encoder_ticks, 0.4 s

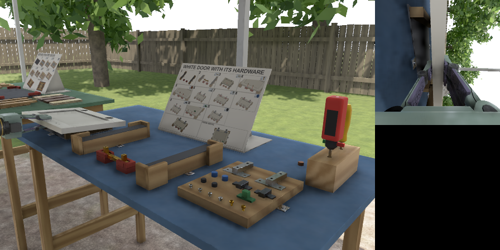R joints -105 65 94 107 -44 -7 69, 782 342 58, 100 1 -5, 5 0 100, 20. Torso joints 617. Base. Camera 327 -890 360, 68 68 -26, 71 -71 0
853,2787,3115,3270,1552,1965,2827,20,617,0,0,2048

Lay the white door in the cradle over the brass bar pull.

853,2773,3086,3281,1563,1976,2825,10,617,0,0,2048
